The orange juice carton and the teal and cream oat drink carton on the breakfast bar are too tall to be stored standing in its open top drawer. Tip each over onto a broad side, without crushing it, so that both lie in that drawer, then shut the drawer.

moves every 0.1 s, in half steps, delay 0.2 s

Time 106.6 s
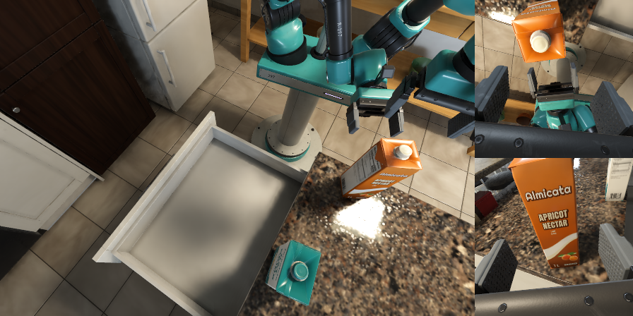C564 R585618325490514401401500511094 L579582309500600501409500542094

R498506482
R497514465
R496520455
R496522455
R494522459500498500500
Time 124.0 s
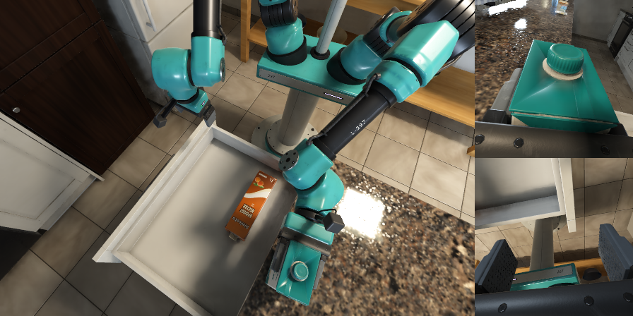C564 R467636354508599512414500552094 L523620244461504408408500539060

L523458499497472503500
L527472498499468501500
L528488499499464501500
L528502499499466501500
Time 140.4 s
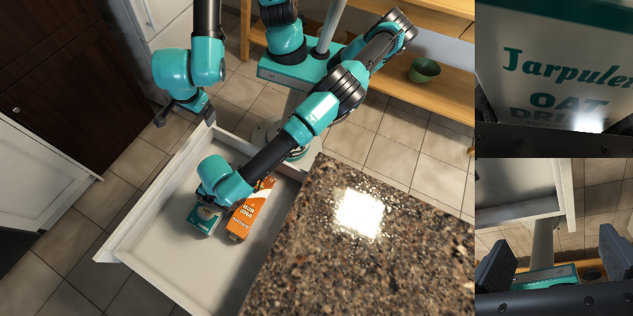C564 R467636354508599512414500552094 L477690298489598481586500449094

hold
L501502501
L501502501
L500502500
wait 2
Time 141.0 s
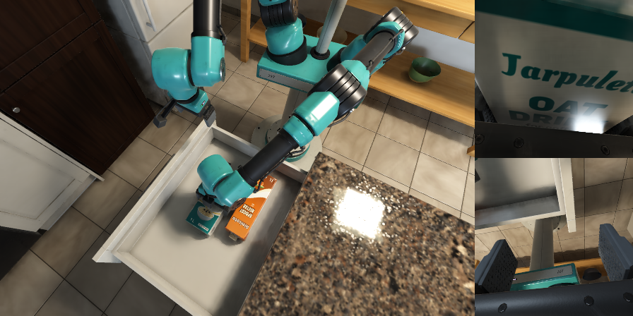C564 R467636354508599512414500552094 L477690298489598481586500449094

R486504495493494499460 L500480500
R471508487486488495460 L501458501
R458514483480482492460 L500438500
R453522480474478492460 L504428501
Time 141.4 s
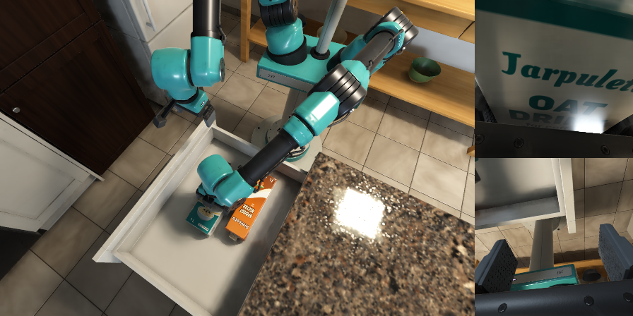C564 R466636353508599510414501550091 L477689298489598481586500449094

R451528482471478492460 L523420505
R450532480470478491460 L548420510
R453534480471478492460 L570432513
R454536482471478492460 L583440517
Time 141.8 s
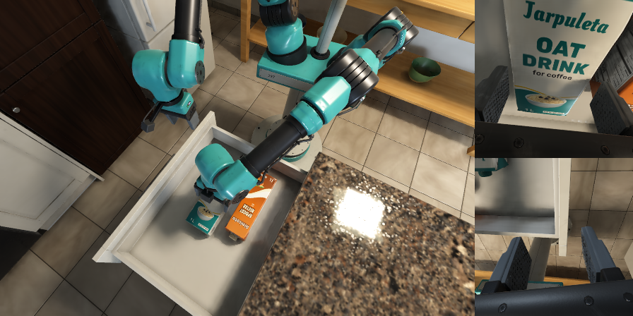C564 R456640349513599494407514535055 L479674299489598481586500449094

R456534483470478494463 L590448518
R457534484470480494500 L593454518
R460534484472480495500 L594458517
R463534484472480495500 L595458518
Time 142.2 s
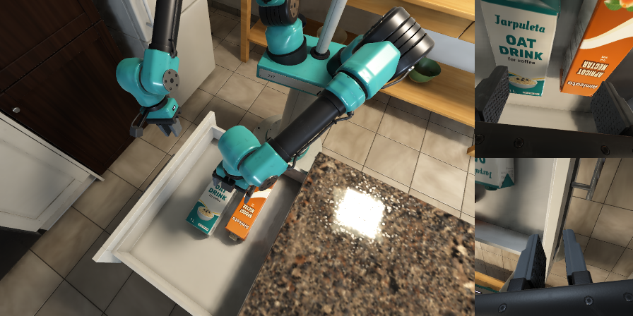C564 R446648345522595476404525514019 L496660303489597481586500449094

R463534484472480495500 L597460519
R463532484472480495500 L598462518
R463536484470480497500 L598462518
R464536486467480497500 L595464518
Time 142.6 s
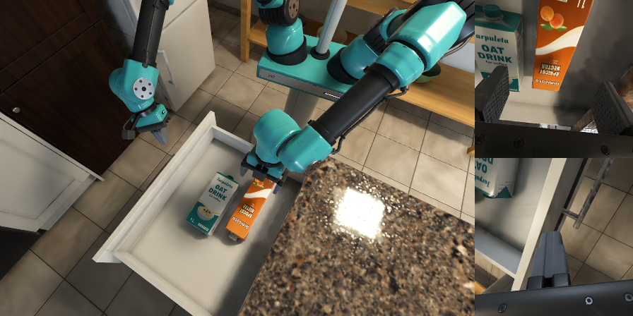C564 R438655341530587461405530494000 L516651307489597481586500449094

R464536486467480497500 L585468517
R464536486469480498500 L580472514
R467536486469482498500 L563478512
R467538486466482498500 L551482510
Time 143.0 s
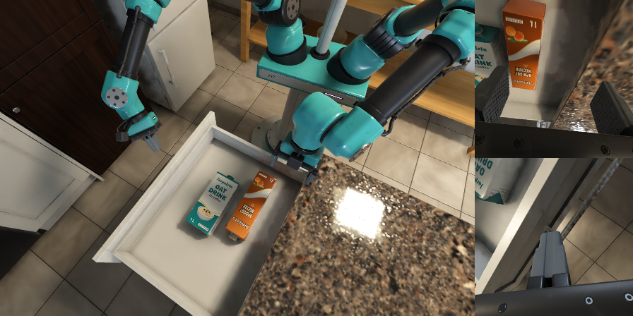C564 R430663338539575447408529472000 L537643311488597481586500449094

R470540485467482500500 L538488506
R471540484467482500500 L531490505
R474538484467482500500 L516496504
R478538485467482500500 L504498501
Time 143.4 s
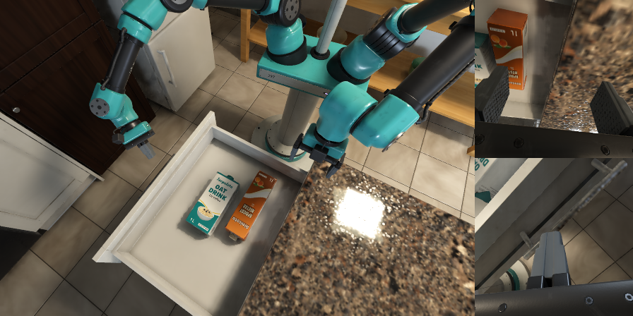C564 R423671335548561437414520454000 L548639313489597481586500449094

R484538485469482501500
R491536483472486501500
R501532484479490499500
R507524487487494499500
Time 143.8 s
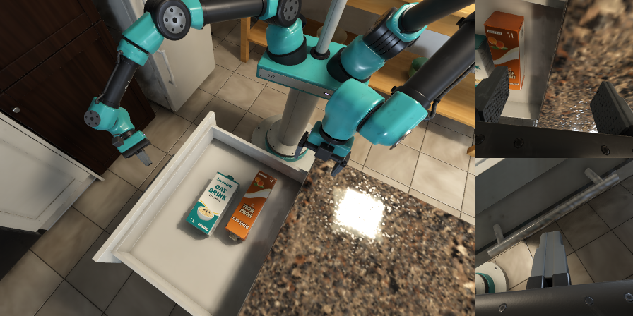C564 R418679331557545432421507439000 L550638313489598481586500449094

R504512493
hold
hold
hold
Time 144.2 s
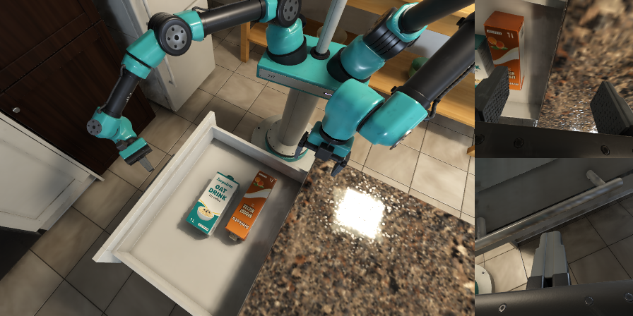C564 R418685328561537430425500434000 L550638313489598481586500449094

hold
hold
L499498499
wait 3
R511500494
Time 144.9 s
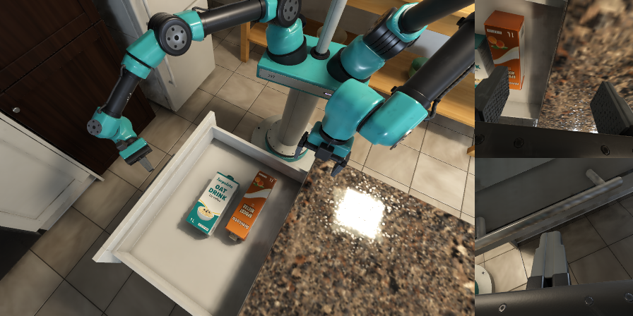C564 R418685328561537430425500434000 L550638313489598481586500449094

R519500488
R522500485
R522500488
R524500486
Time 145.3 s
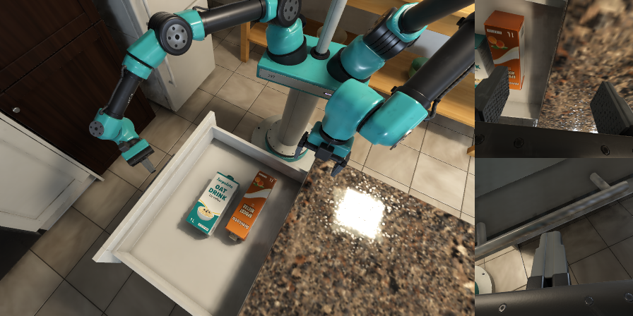C564 R421685327561537430425500434000 L550638313489598481586500449094

R524500486
R525500485
R531500482
R535500480
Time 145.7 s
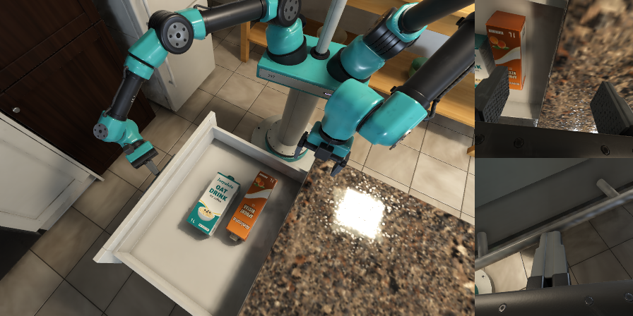C564 R425685325561537430424500435000 L550638313489598481586500449094

R539500476
R550500470
R561500464 L500500500
R575500455
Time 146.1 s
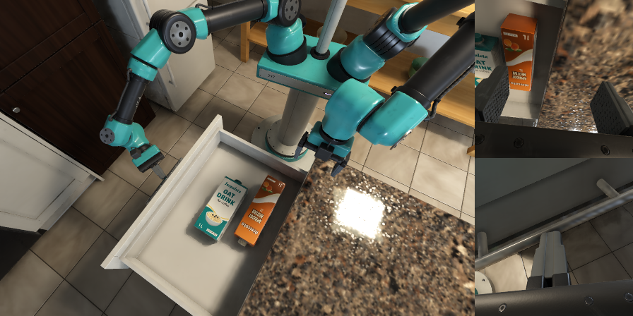C564 R432685320561537430425500434000 L550638313489598481586500449094

R586500449
R593500445500498500500
R597500443
R599502442
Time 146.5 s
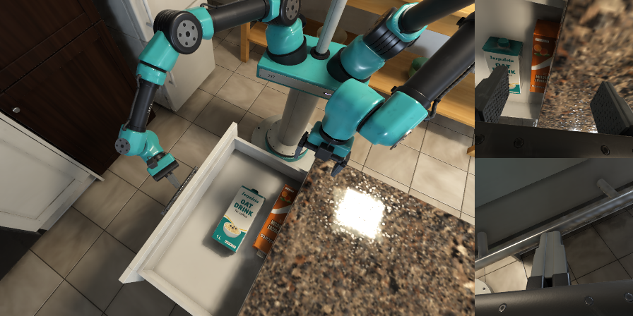C564 R448685311561537430424500434000 L550638313489598481586500449094

R597502443
R596502445
R597502446
R599502444
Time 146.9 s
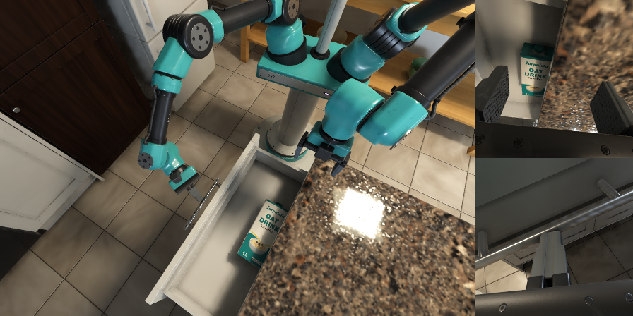C564 R468685299561537430425500434000 L550638313489598481586500449094

R600502443
R599502444
R597502446
R592504449
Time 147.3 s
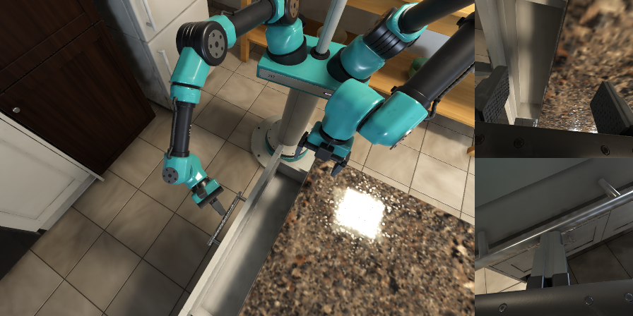C564 R488685287561537430424500434000 L550638313489598481586500449094

R586504452
R574504459
R561504467
R547504476
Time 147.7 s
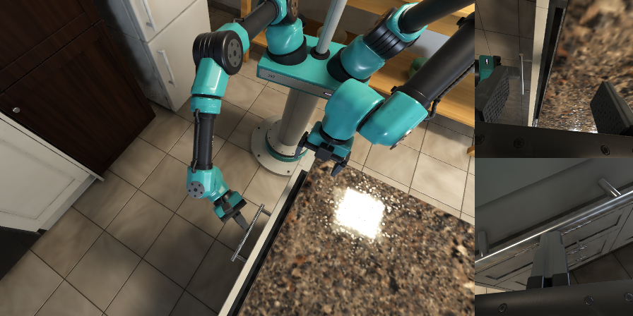C564 R506684276561537430425500434000 L550638313489598481586500449094

R539504482
R533504485
R529504486
R524504489
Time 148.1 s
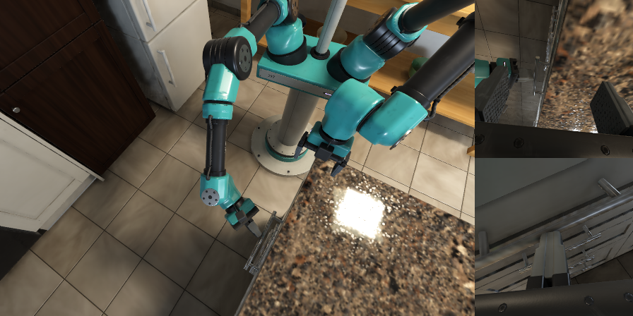C564 R514685271561537430424500435000 L550638313489598481586500449094

R520504491
hold
R508504500
hold
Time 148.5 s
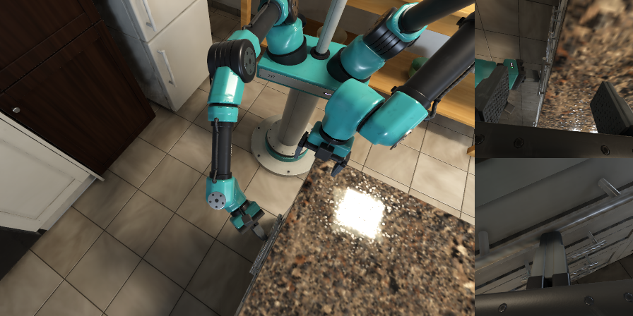C564 R518685269561537430425500434000 L550638313489598481586500449094

L500500500
hold
hold
hold
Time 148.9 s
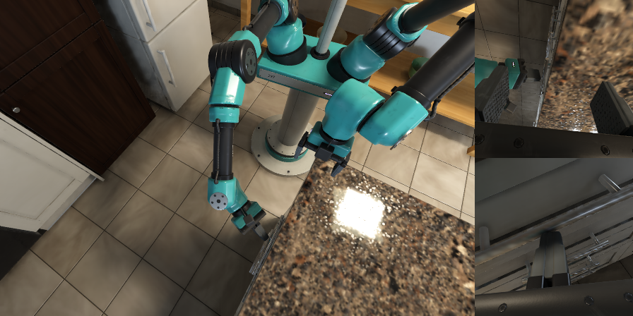C564 R519685269561537430425500434000 L550638313489598481586500449094

hold
R503500497
R507500496
R510500495
R508500494
